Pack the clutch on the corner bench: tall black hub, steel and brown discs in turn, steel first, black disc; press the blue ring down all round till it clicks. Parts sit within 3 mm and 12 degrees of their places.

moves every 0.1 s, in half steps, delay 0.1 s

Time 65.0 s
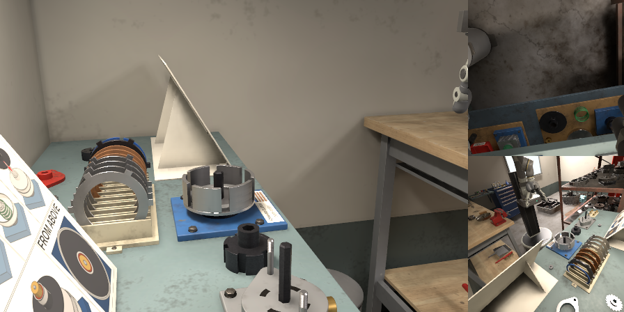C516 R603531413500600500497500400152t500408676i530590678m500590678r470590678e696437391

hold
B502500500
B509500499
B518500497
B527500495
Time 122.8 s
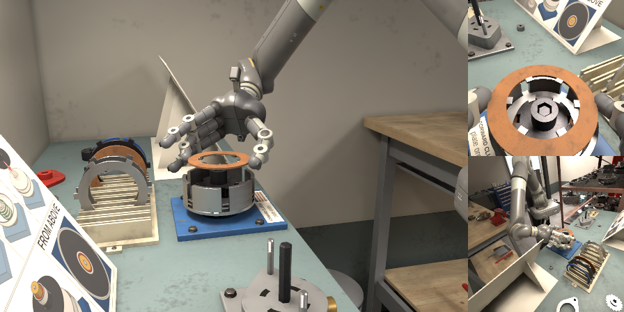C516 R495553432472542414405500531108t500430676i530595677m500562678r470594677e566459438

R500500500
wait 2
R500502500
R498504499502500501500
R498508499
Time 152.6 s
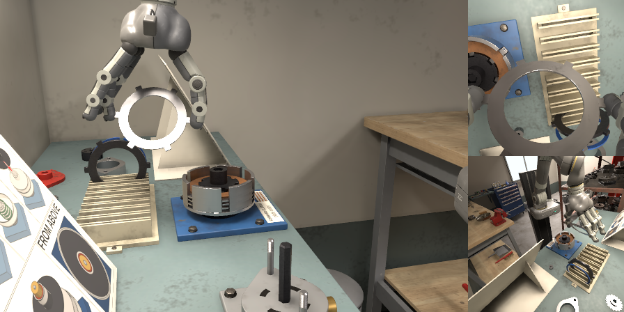C516 R471532427488598482401488502126t500423676i530596676m500572678r470602674e567445398

R551502512463510500500
R551502510463510500500
R551504510463510500500
R553508512463510500500
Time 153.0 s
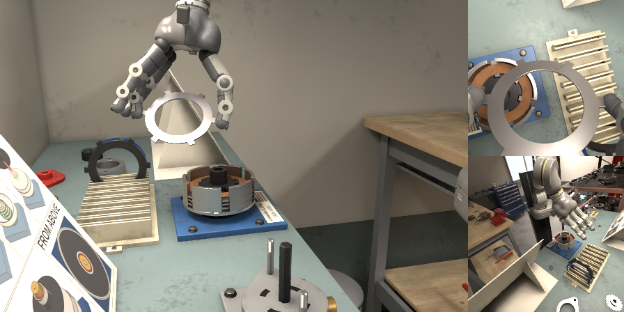C516 R481532429485590460401488511126t500423676i530596676m500572678r470602674e572443406

R551520512462508502500
R547534509462508502500
R539546509463510500500
R529552508463510500500
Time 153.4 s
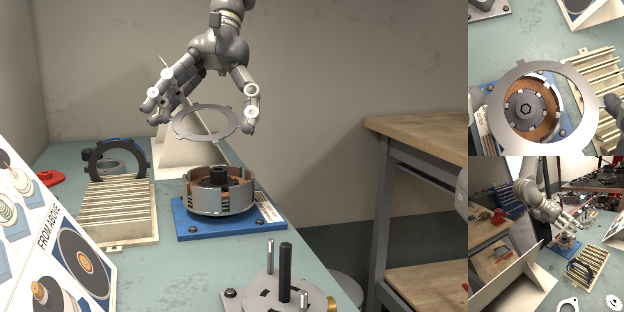C516 R492539431479573435403493522126t500423676i530596676m500572678r470602674e571445415

R517554505465508501500
R509554505466508501500
R503548503471508500500
R501538502479506501500e470534533
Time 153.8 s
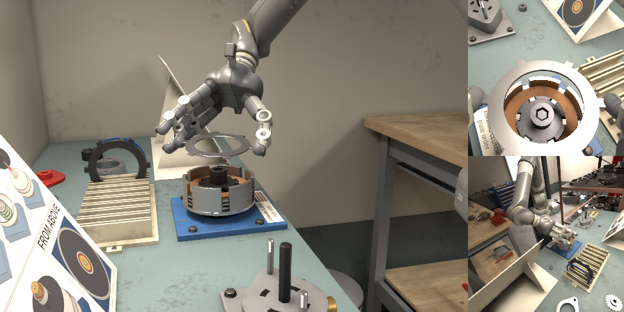C516 R495549431475556421404498529126t500423676i530596676m500572678r470602674e564453426

R502524501489502501500
R501512498
R500504500
hold
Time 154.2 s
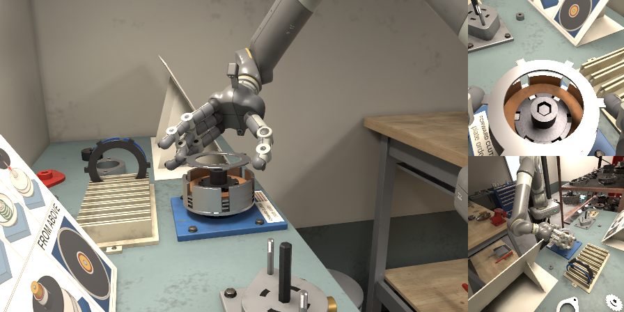C516 R495553432473550418405499530126t500423676i530596676m500572678r470602674e561456428

hold
hold
R501500498501502498500
R501504498502502499500
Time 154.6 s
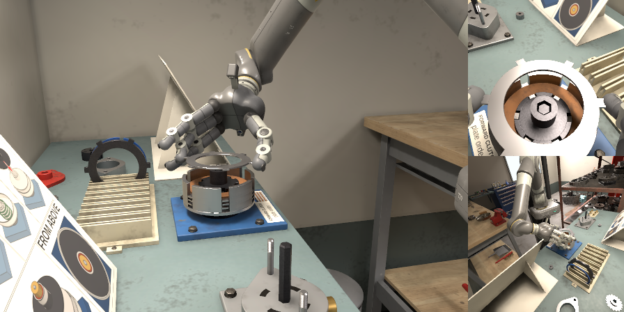C516 R495553432473551418405500531126t500423676i530596676m500572678r470602674e561456428

R501514498506502500500
R500522500506502500500
R500524500
R499526502
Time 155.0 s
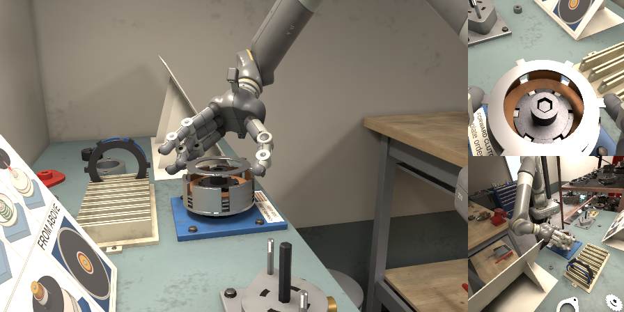C516 R494557431472553420405499532126t500423676i530596676m500572678r470602674e560457427

R500526500
R500524500
R502520501
R500514500
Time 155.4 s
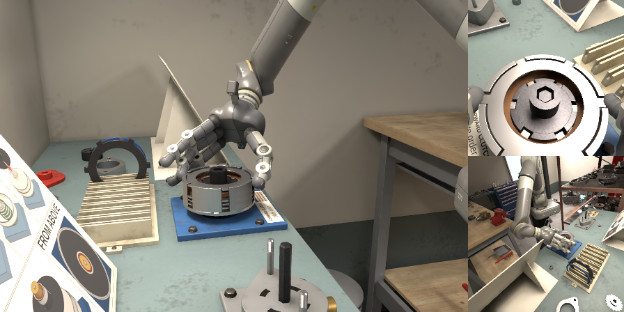C516 R494563431472553420405499532126t500423676i530596676m500572678r470602674e558459429

R500508500
hold
hold
hold
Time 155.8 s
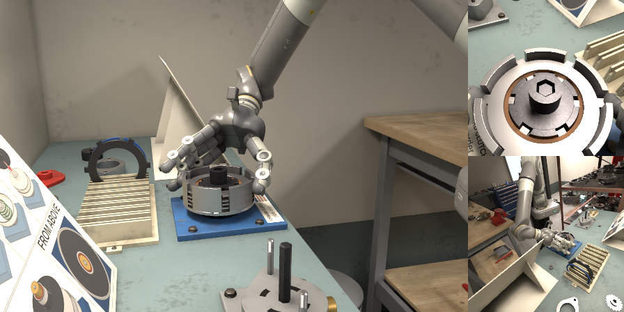C516 R494564431472553420405499532126t500423676i530596676m500572678r470602674e557460429

Rt500505501m500492501r500503498
R500496500t500499500m500500501r500501500
R500494500t500498500m500502500
R500494500t500497500m500503500
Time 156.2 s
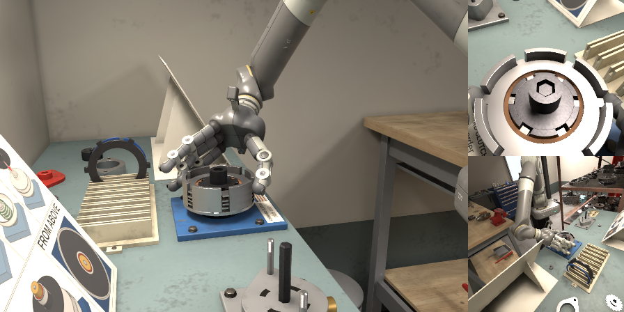C516 R494564431472553420405499532129t500421676i530596676m500573679r470602674e558460429

Rt500496501m500503500
Rt500493501i500508496m500510500r500507496
Rt500495500i500517490r500513491
Rt500498500i500522486r500511492
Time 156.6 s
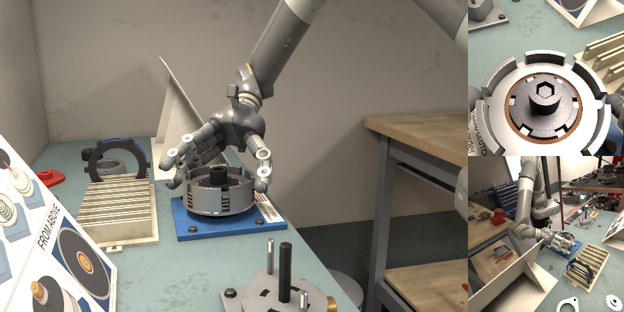C516 R494563431472553420405499532144t500415676i530602673m500582678r470607671e558459429

Rr500510493
R500492500t500499500i500513490r500511491
R501478498502500501500t500498500i500508493m500501500r500510492
R501450498508498500500i500506495r500507494
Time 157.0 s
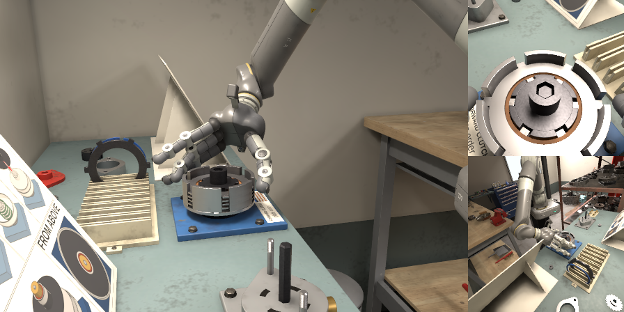C516 R494562431472554420405499532147t500414676i530620661m500584678r470619662e559458428

R498426499515496500500
R489412503525494499500r500501499
R478412506532492496500r500502498
R457426513534490497500
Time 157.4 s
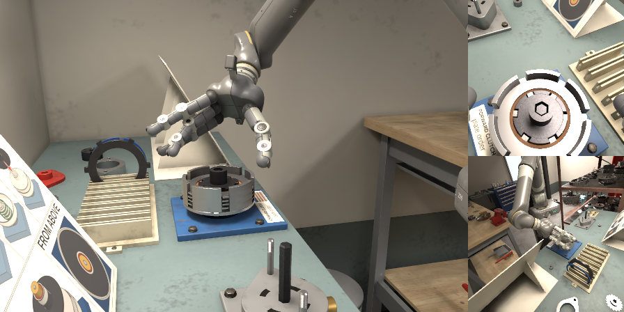C516 R492543432476567430404495528149t500413676i530624657m500585678r470623659e568448418

R440446523536490497500e489498466
R431470527536490497500
R429486524536490497500
R431496527535490499500
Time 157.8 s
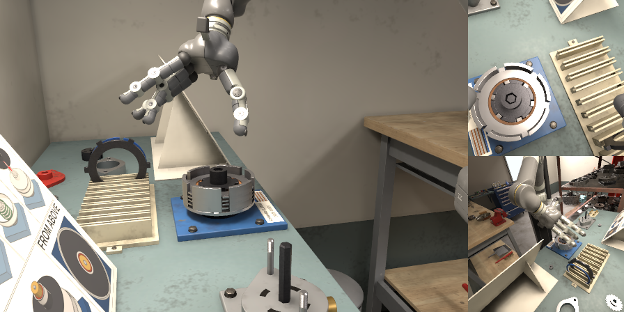C516 R478536438483585450402490518149t500413676i530624657m500585678r470623659e563449413

R430500529535490499500
R431500527535490499500
R431500527535490499500
R431502527538492498500
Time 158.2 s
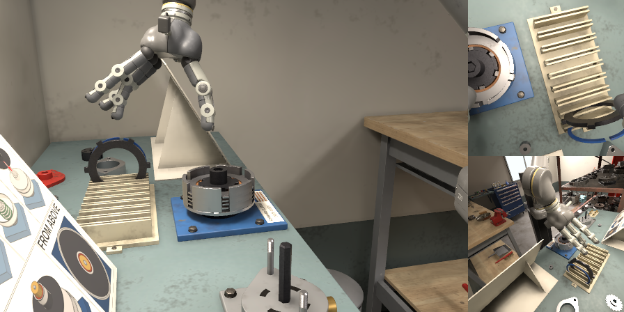C516 R462535444487595472401488507149t500413676i530624657m500585678r470623659e553456410

R431502527538492498500
R431502525537490500500
R435504524535490499500
R449504519535490499500
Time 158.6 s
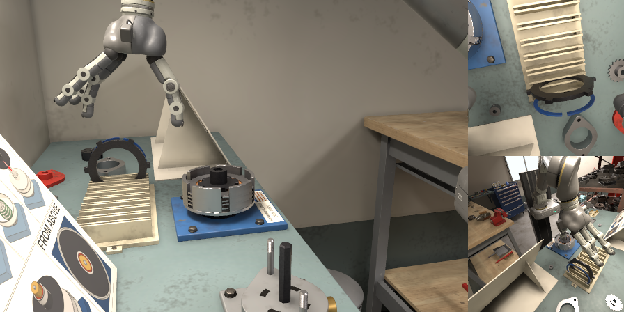C516 R447535450489599499401489497149t500413676i530624657m500585678r470623659e543466407

R461506514538490498500
R478510504538490498500
R492524498536490497500
R499542496536490497500e503494426
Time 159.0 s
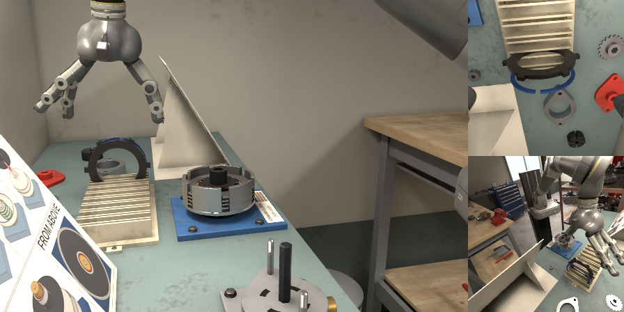C516 R442537452490596525401493487149t500413676i530624657m500585678r470623659e540469397

R502560494536490497500
R502564494532492498500
R502556499527494499500
R504538501517496498500
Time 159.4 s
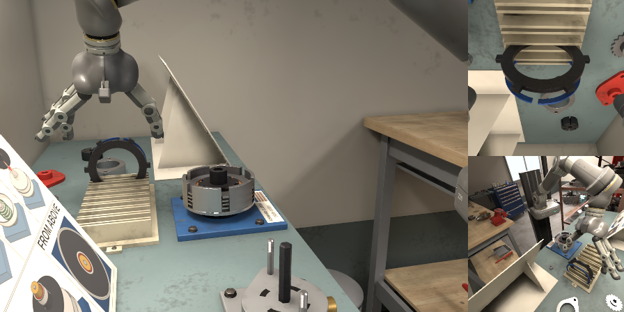C516 R441548452489589545402497480149t500413676i530624657m500585678r470623659e540470383

R502520499
R504508501
hold
hold
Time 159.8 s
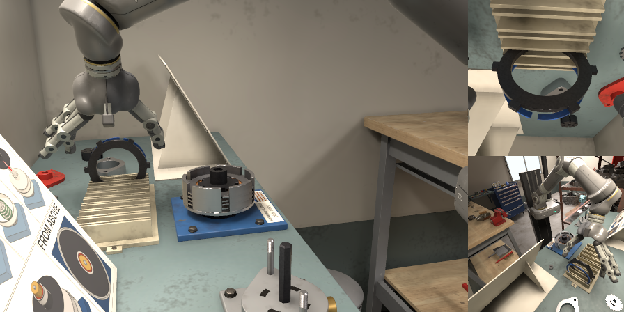C516 R442551452488586549402499479149t500413676i530624657m500585678r470623659e539471382

hold
R500516500t500503500m500498500r500502498
R500532500t500503501i500499501m500495502r500501499
R499544502t500502500i500501500m500498500r500502498
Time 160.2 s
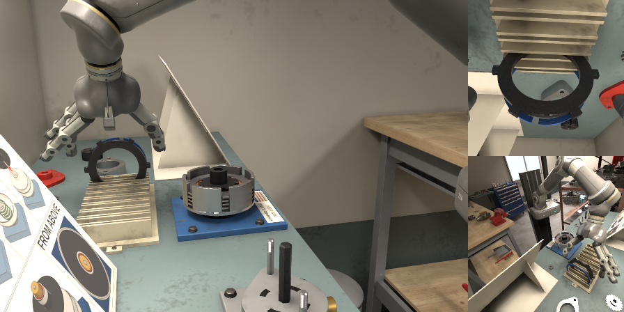C516 R442555452489587549402499479145t500415677i530624657m500583679r470622659e539472382

R500546500498500499500t500502500i500499501m500496501r500502498
R500536500t500501499i500501500m500500499
R500520500t500509499m500492499
Rt500510499i500502498m500491499r500503497
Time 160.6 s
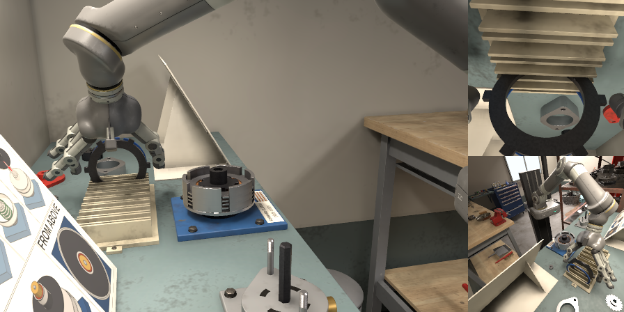C516 R442563452489587548402499479138t500418676i530623658m500579679r470621660e537474382

Rt500510499m500490499
Rt500504500m500496500
Rt500499502i500498502m500494502r500502498
Rt500503503i500493506m500488503r500499501
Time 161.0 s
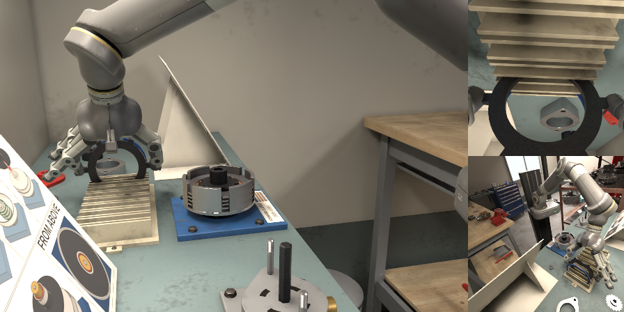C516 R442563452489587548402499479128t500422676i530624658m500574678r470620661e537474382

Rt500507503i500493506m500484503r500495504
R500500500i500492506r500492506
R500496500t500511501i500492506m500484501r500492506
R500488500i500492506r500492506
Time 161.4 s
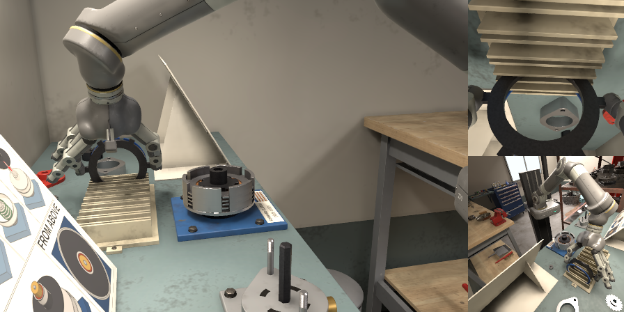C516 R442562452489587548402499479126t500422677i530615664m500571679r470613666e537474382

R500464500i500492505r500492505
R500438500i500492505r500495503
R502416499i500492505
R502404501498500501500i500492505r500496502
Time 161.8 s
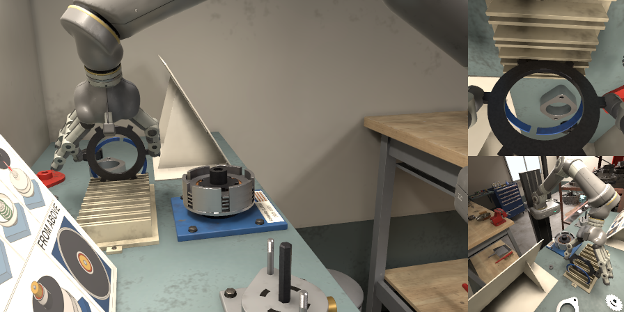C516 R442548452488587548402499479126t500423676i530605672m500572679r470606671e540470383

R502406501487502501500i500492504r500495503
R506418500479506501500
R519444497471508500500r500496502
R534468491465508501500i500496502
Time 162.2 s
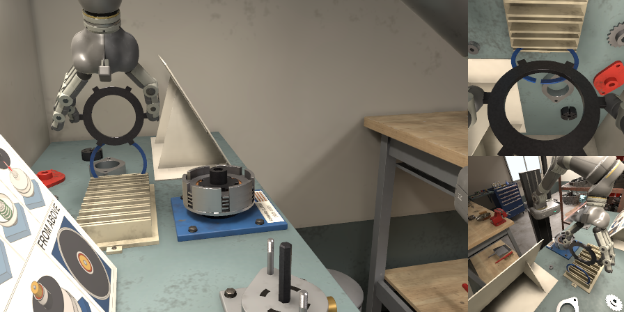C516 R444533451489593535402495483126t500423676i530598675m500572679r470601674e543465390

R547486486464510503500
R555496482462510502500r500498501
R558498478462510502500e535466522
R558498478463510500500
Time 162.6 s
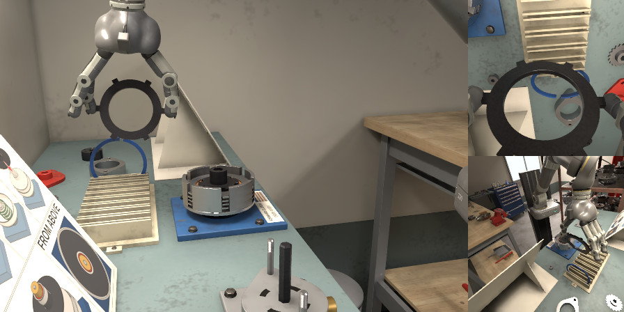C516 R457532446489599506401490493126t500422676i530595677m500571679r470599675e551457397

R560500479463510500500
R557500480462510502500
R559500481462510502500
R559500481463508500500
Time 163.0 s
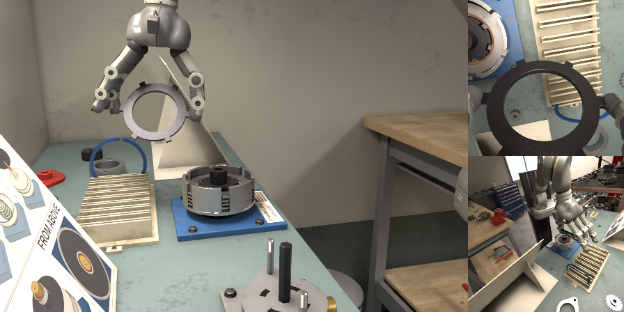C516 R470532441487597479401488503126t500422676i530595677m500571679r470598675e560450402

R557500480463508500500
R557502480463510500500
R560504479461510500500
R560508479460510502500
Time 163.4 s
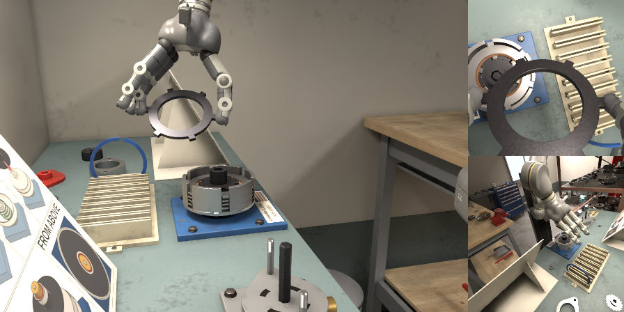C516 R482532436484587454402489514126t500422676i530595677m500571679r470598675e567446408

R557520480462510502500
R553532479463508500500
R545544485463508500500
R534552491463510500500
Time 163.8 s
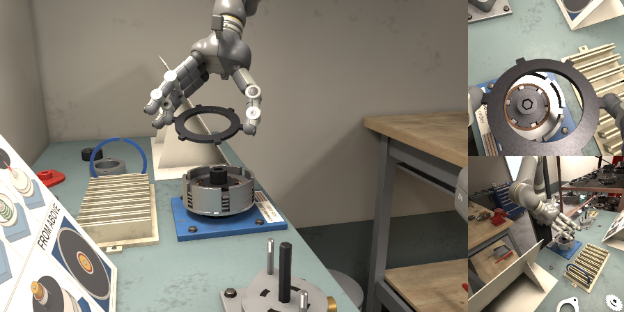C516 R492538432480573435403492522126t500422676i530595677m500571679r470598675e569446414

R519556497463508500500
R508554500466508501500e458544549
R503548503473508501500
R504538501479506501500
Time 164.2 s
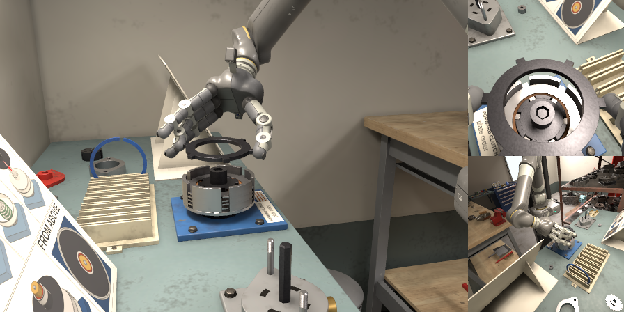C516 R495551432474553419405499530126t500422676i530595677m500571679r470598675e562454424

R502522501487502501500
R500510500
hold
R502500501
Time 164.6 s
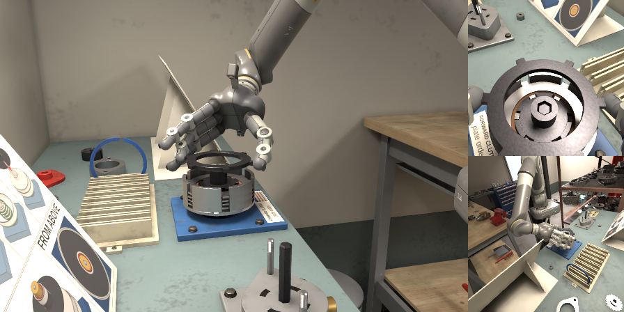C516 R495553431474550418405500530126t500422676i530595677m500571679r470598675e560457427

hold
hold
R500500500
R498502499502502499500
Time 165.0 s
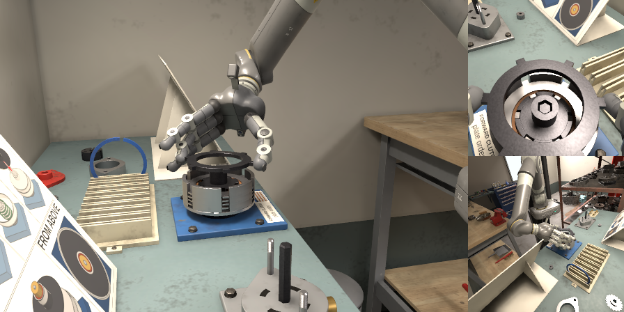C516 R495554432474551418405500531126t500422676i530595677m500571679r470598675e560457427

R498510499504502499500
R500516500504502499500
R499522502
R500524500
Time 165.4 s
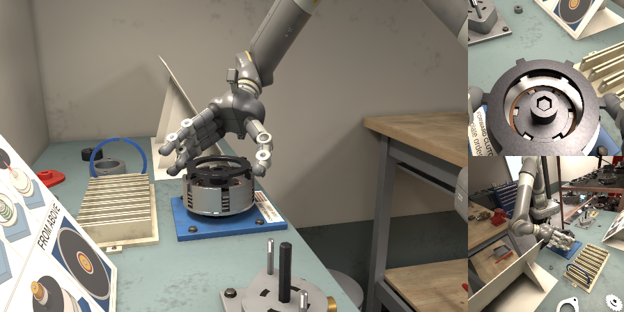C516 R494558432473553419405500532126t500422676i530595677m500571679r470598675e559458426

R500524500
R502520501
R501514502502500501500
R500510500
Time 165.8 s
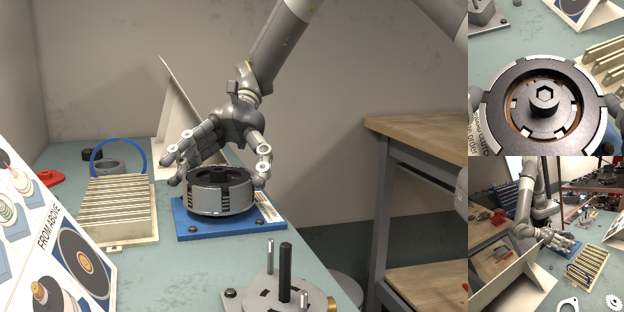C516 R494562432473553420405499532126t500422676i530595677m500571679r470598675e557460428

R500506500
hold
R500500500
hold
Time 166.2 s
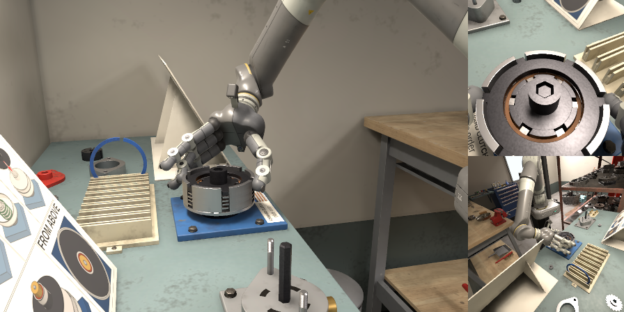C516 R494563432473553420405499532126t500422676i530595677m500571679r470598675e556460428

hold
hold
Rt500508502m500490501r500499500
R500496500t500502500m500497500
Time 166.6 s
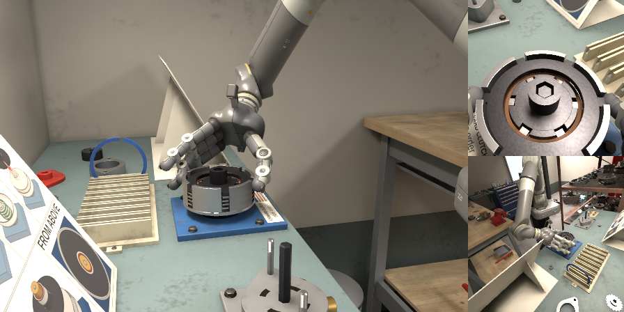C516 R494563432473553420405499532126t500422676i530595677m500571679r470598675e556460428

R502494501t500499500m500501500r500501500
R502494501t500498500m500502500r500501500
Rt500496501m500503501
R500498500t500495501i500502499m500505501r500501499
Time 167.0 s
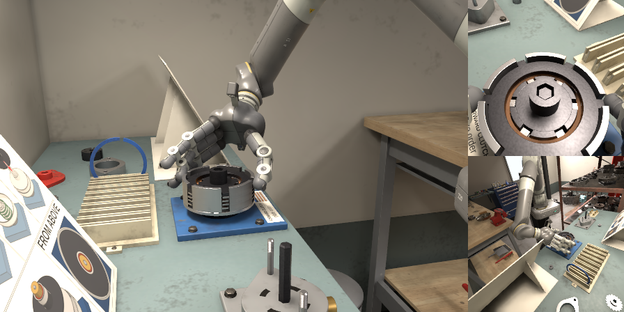C516 R494562432473553420405499532133t500419676i530595677m500575679r470599675e557460428

Rt500494500i500516491m500509500r500513492
R500500500t500497499i500519489r500516490
R500500500i500519488m500505499r500516490
R500492500t500499500i500515489r500515489
